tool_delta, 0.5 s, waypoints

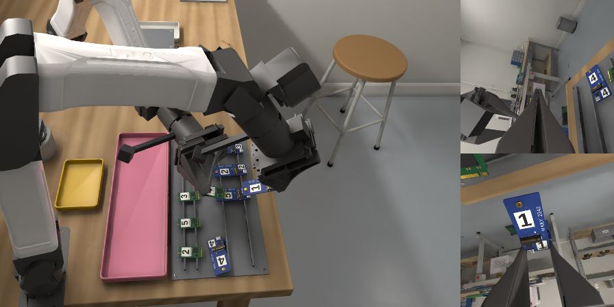R 125 531 402, 59 81 3, -3 -2 100, 29. L -3 544 385, 57 6 -82, -10 99 1, 1. Camera 1466, 6 76 65, 100 -8 0

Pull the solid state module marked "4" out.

R552496530500535492490 L446493441501481499499
